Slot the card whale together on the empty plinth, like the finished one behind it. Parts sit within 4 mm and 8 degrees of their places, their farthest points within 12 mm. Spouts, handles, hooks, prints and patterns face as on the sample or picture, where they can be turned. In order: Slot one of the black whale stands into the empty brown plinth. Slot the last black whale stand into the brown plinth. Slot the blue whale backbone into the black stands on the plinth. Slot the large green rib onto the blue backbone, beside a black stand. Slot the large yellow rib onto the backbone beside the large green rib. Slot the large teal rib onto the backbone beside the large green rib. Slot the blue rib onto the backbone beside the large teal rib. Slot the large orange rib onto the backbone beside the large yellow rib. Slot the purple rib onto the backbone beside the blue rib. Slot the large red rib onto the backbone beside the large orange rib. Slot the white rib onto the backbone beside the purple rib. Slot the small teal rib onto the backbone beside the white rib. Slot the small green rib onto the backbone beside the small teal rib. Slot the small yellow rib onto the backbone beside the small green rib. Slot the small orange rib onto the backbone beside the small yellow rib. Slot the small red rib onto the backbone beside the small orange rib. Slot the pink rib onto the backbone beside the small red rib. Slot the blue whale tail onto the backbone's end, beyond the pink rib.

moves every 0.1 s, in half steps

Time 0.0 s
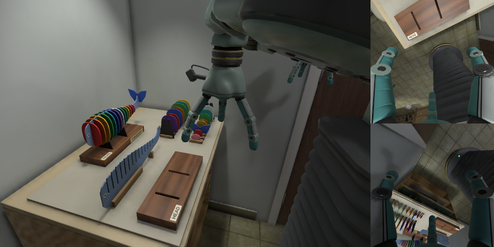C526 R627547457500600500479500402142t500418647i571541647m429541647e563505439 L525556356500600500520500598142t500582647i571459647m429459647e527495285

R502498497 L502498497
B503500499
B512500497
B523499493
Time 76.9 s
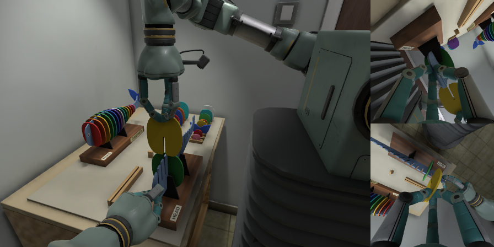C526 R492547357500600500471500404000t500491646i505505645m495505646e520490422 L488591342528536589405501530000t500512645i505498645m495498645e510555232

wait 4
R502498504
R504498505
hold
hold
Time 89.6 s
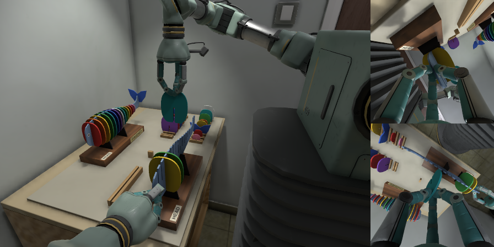C526 R496546398500600501471501404000t500491646i504505645m495505644e539495457 L488591342528536589405501530000t500512645i505498645m495498645e510554232

R500488350
R500490360
R502494371e443488401
R502502397
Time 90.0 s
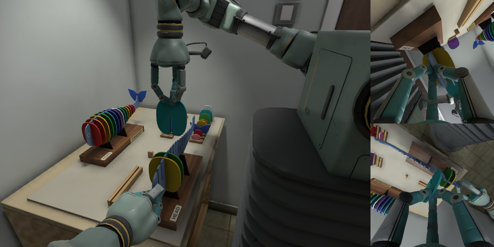C526 R495545376500600501471501404000t500491646i504505645m495505644e529489440 L488591342528536589405501530000t500512645i505498645m495498645e510555232

R501508423
R501512455
R502510479
hold
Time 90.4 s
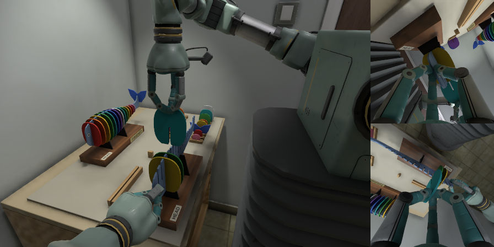C526 R495547368500600500471500404000t500491646i504505645m495505644e524490432 L488591342528536589405501530000t500512645i505498645m495498645e510555232

hold
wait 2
R501500498499498497500
R499502494502496494500
R499512494
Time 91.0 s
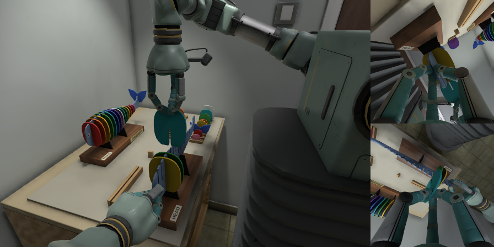C526 R495547368500600500471500404000t500491646i504505645m495505644e523491432 L488591342528536589405501530000t500512645i505498645m495498645e510555232

R499524497
R502540501
R503550502
R503556502
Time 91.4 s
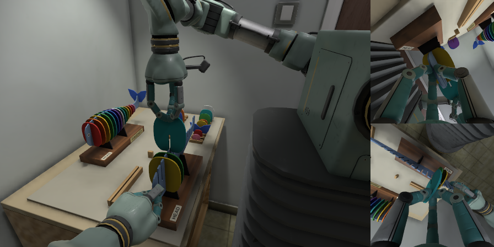C526 R495552367502600501473502404000t500491646i504505645m495505644e522494431 L488591342528536589405501530000t500512645i505498645m495498645e510555232

R504560501
R503556502
R503552502
R503546502
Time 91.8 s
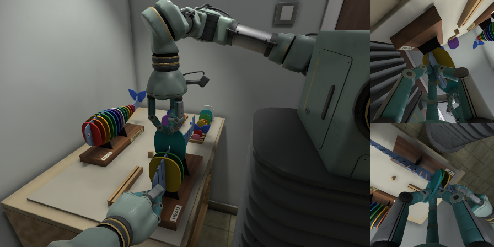C526 R495560367502600501473502404000t500491646i504505645m495505644e520500432 L488591342528536589405501530000t500512645i505498645m495498645e510555232

R503544502
R503540502
R504540501e491542499
R503538502
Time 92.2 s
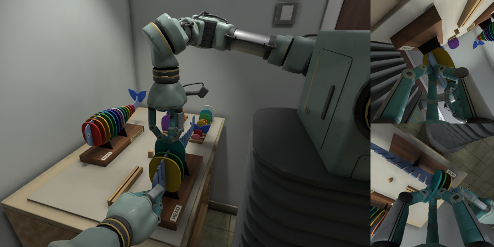C526 R495568367502600501473502404000t500491646i504505645m495505644e519505432 L488591342528536589405501530000t500512645i505498645m495498645e510555232

R503534502
R503524502
hold
hold
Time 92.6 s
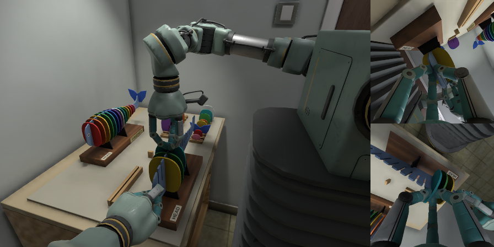C526 R495572367502600501473502404000t500491646i504505645m494505644e519509432 L488591342528536589405501530000t500512645i505498645m495498645e510555232

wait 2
Rt500518489i482487485m519488486
R503498502t500506497i493495496m507496496
Rt500499500i501500500m499500500
R503494502t500498500i502501500m498501500
R503486499t500497500i502501500m498501500
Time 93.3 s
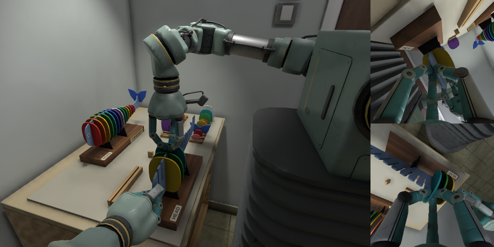C526 R495572367503600501473502404003t500489647i506506646m493506645e519509432 L488591342528536589405501530000t500512645i505498645m495498645e510555232

R502478497501502503500t500496499i503501499m497501499
R498472492499502504500t500492500i510504500m491504500
R497472486i510503501m491504501
R495478482498502503500m494502501
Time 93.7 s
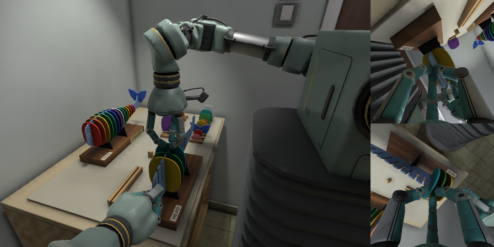C526 R494569366501600501472501404019t500482646i514509646m486509645e519507431 L488591342528536589405501530000t500512645i505498645m495498645e510554232

R496486481m497501501
R497502486m499500501
R498514492
R501524498
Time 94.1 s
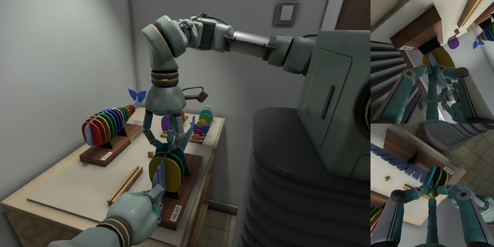C526 R493568363500600500471500404023t500480646i517510646m483510646e518506429 L488591342528536589405501530000t500512645i505498645m495498645e510554232

R503526499
R503526499
R503522499
R503516499
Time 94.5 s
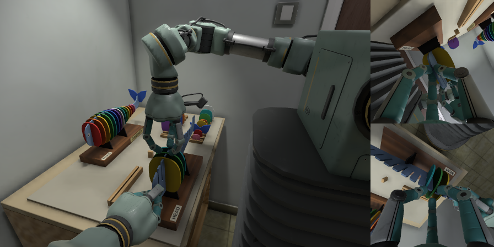C526 R493572363500600501471501404023t500480646i517510646m483510646e517509429 L488591342528536589405501530000t500512645i505498645m495498645e510554232

R502504501
R504482501
R503458502
R503428509
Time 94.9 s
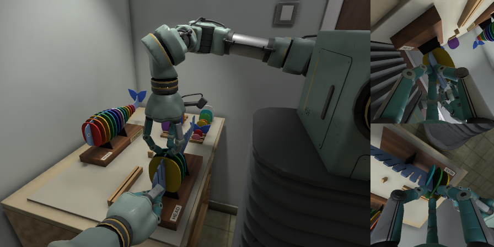C526 R493571363500600501471501404024t500480647i517510646m483510646e517508429 L488591342528536589405501530000t500511645i505498645m495497645e510555232

R502410523e518446517
R502414550
R502432579
R501462609
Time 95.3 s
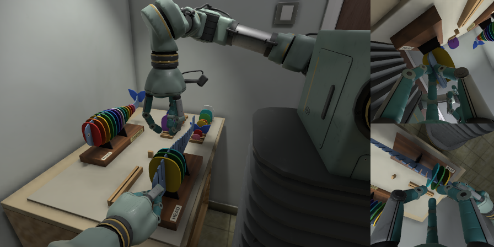C526 R493559367500600500471500404024t500480647i517510646m483510646e521499434 L488591341528536589405501530000t500512645i505498645m495498645e510554232

R500486628
R498508639
R500522640500502500500
R500532640e559556595
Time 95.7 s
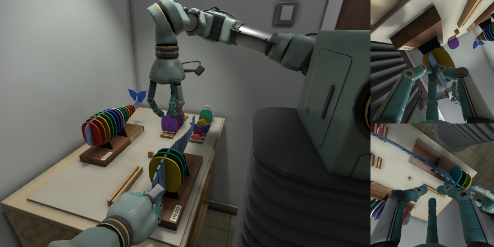C526 R493557390500600500471500404024t500480647i517510646m483510646e530501449 L488591342528536589405501530000t500511645i505498645m495498645e510554232

R501538638
R501540638
R499540637
R498540639
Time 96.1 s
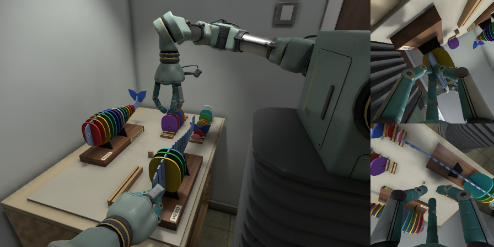C526 R493563409500600500471500404024t500480647i517510646m483510646e541510463 L488591342528536589405501530000t500511645i505498645m495498645e510554232

R499540637
R501540638
R501540638
R499540637
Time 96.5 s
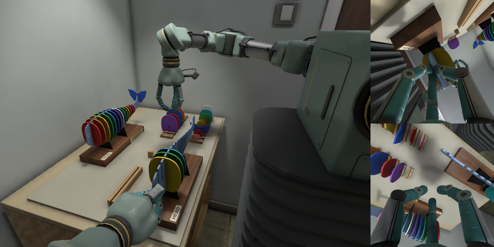C526 R492571434500600499471500404024t500480647i517510646m483510646e551517472 L488591342528536589405501530000t500511645i505498645m495498645e510554232

R499540637
R500540635
R500542635
R501544634
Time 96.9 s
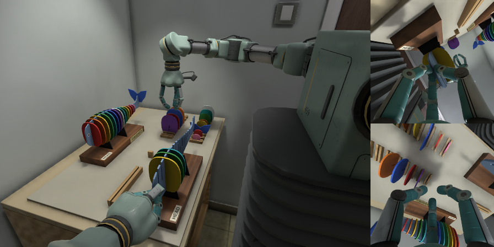C526 R492578456500600499471500404024t500480647i517510646m483510646e559524477 L488591342528536589405501530000t500511645i505498645m495498645e510554232

R499544630
R499544615
R501544595
R502544564
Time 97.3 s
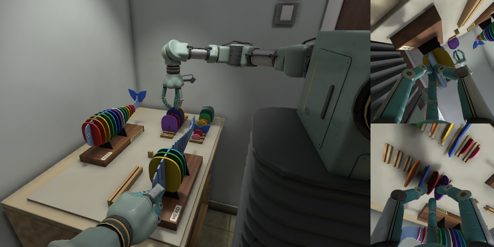C526 R491585475500600499471499404024t500480647i517510646m483510646e562529478 L488591342528536589405501530000t500511645i505498645m495498645e510554232

R502540540
R502530518
R501520506
R502510501
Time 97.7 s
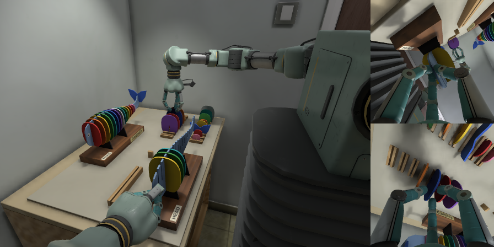C526 R491591480500600500471500404024t500480647i517510646m483510646e563532478 L488591342528536589405501530000t500511645i505498645m495498645e510554232

hold
hold
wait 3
R502496497
hold
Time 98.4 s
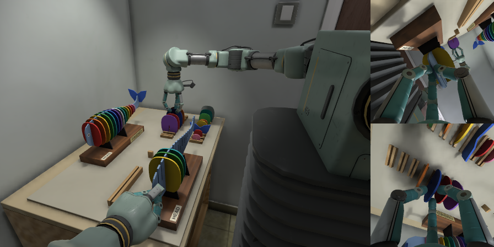C526 R491592480500600500471500404024t500480647i517510646m483510646e562533478 L488591342528536589405501530000t500511645i505498645m495498645e510554232

hold
hold
Rt500504500i497498500m503498500
Rt500505500i496498500m504497500
Rt500505500i496498500
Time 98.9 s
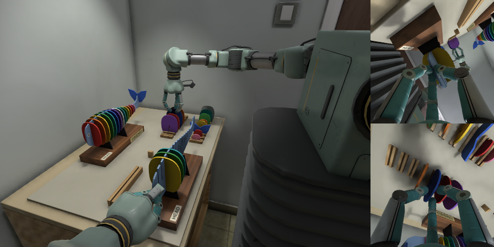C526 R491592480500600500471500404019t500483647i515509647m485509647e562533478 L488591342528536589405501530000t500511645i505498645m495498645e510554232

Rt500505500i496497500m504497500
Rt500505500i496497500m504498500
Rt500505500i496497500m504498500
Rt500505500i496498500m505498500
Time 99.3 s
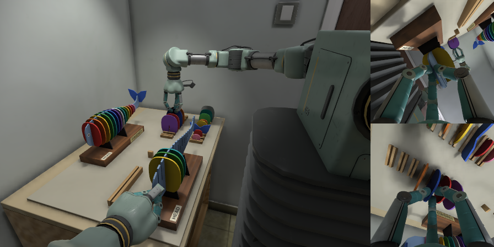C526 R491592480500600500471500404009t500488647i511506647m489507647e562533478 L488591342528536589405501530000t500512645i505498645m495498645e510554232

Rt500500499i499500500m505497500
Rt500499499m505496499
Rt500503499i498498499m502498499
Rt500513495i488492493m510493493
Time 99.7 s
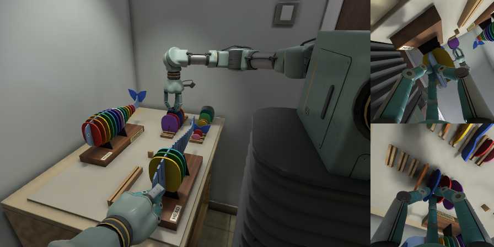C526 R491592480500600500471500404006t500488647i510506647m493505647e562533478 L488591342528536589405501530000t500511645i505498645m495498645e510554232

Rt500521489i478487485m519488485
R501494498t500525484i474483478m526483477
R501480498i476483479m524483478
R501460498i477483480m524483479
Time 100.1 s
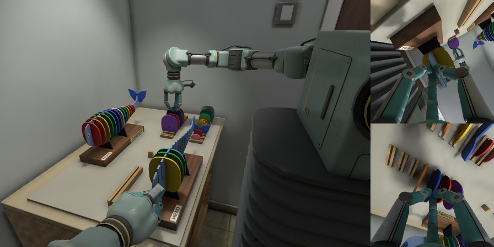C526 R491592480500600500471500404000t500491646i505505645m495505646e562532478 L488591342528536589405501530000t500511645i505498645m495498645e510554232

R502428494t500523485
R502402489
R503378478i476484479m524484479
R505366465
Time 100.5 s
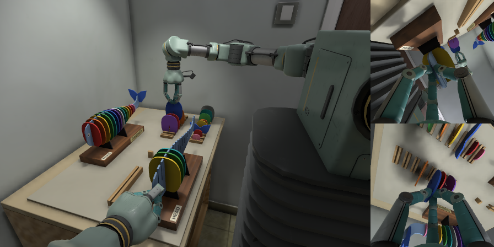C526 R491578479500600500471500404000t500491646i505505645m495505645e562526479 L488591342528536589405501530000t500512645i505498645m495498645e510554232

R506368444
R507376422m525483478
R508396399
R508416380
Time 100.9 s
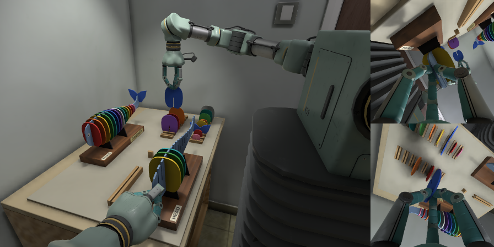C526 R492559468500600500471500404000t500491646i505505645m495505645e561514478 L488591342528536589405501530000t500512645i505498645m495498645e510554232

R510442367
R510460360
R511474355
R510482353
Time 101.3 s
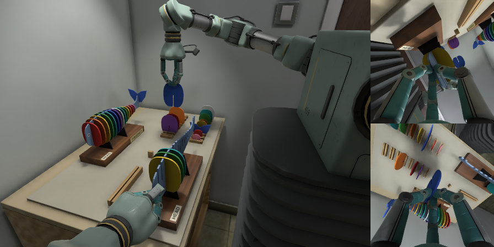C526 R493551447500600500471500404000t500491646i505505645m495505645e557506474 L488591342528536589405501530000t500512645i505498645m495498645e510555232

R511486351
R511488351e438474449
R512486354e438476446
R512488354
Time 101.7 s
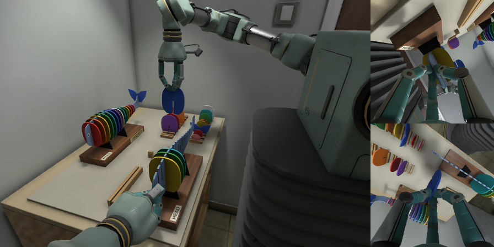C526 R494549423500600501471501404000t500491646i505505645m495505645e548500467 L488591342528536589405501530000t500512645i505498645m495498645e510555232

R512486354
R510486353
R511488351
R512488354
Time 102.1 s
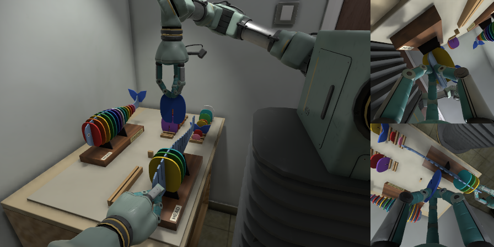C526 R495547399500600501471501404000t500491646i505505645m495505645e537495455 L488591342528536589405501530000t500512645i505498645m495498645e510554232

R511490362
R511492377
R509500400e455496427
R509506426
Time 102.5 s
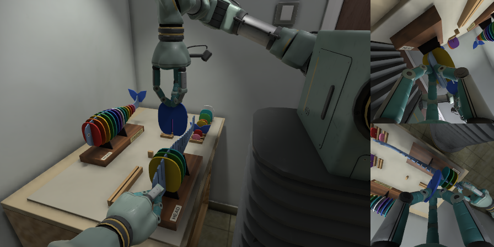C526 R496546380500600501471501404000t500491646i505505645m495505645e529490440 L488591342528536589405501530000t500512645i505498645m495498645e510555232

R505510457
R503510481
hold
hold
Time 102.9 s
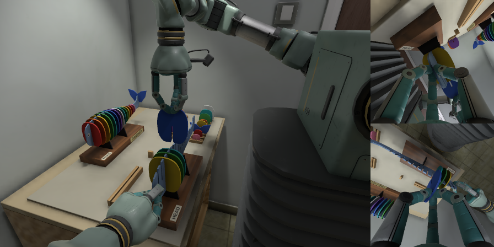C526 R496548372500600500471500404000t500491646i505505645m495505645e526491436 L488591342528536589405501530000t500511645i505498645m495498645e510555232

hold
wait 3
R504498505
hold
hold
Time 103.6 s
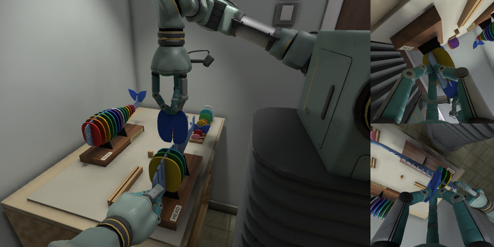C526 R497548373500600500471500404000t500491646i505505645m495505645e526491437 L488591342528536589405501530000t500512645i505498645m495498645e510555232

hold
hold
R500500500501498498500
R498504496503498495500
R498518496
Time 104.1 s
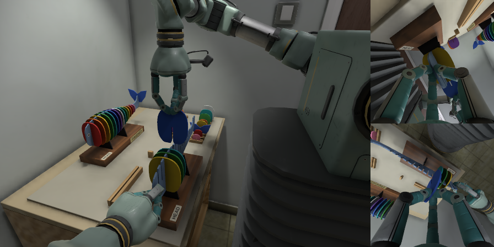C526 R496549373501600501471501404000t500491646i505505645m495505645e525491436 L488591342528536589405501530000t500512645i505498645m495498645e510555232

R499530497
R503546499
R503554502
R503560502
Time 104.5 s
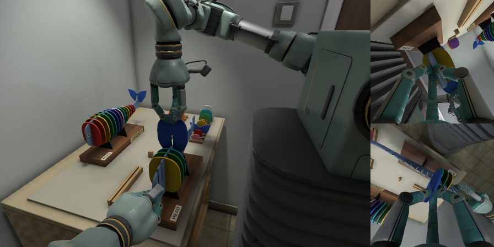C526 R496556372502600502472502404000t500491646i505505645m495505645e524495436 L488591342528536589405501530000t500512645i505498645m495498645e510555232

R503562502
R503558502
R503552502
R503548502
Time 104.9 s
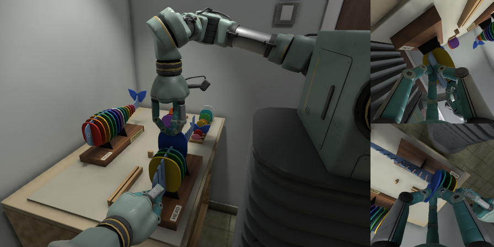C526 R496564372502600502472502404000t500491646i505505645m495505645e522502436 L488591342528536589405501530000t500512645i505498645m495498645e510555232

R503546502
R503544502
R503540502
R503528502
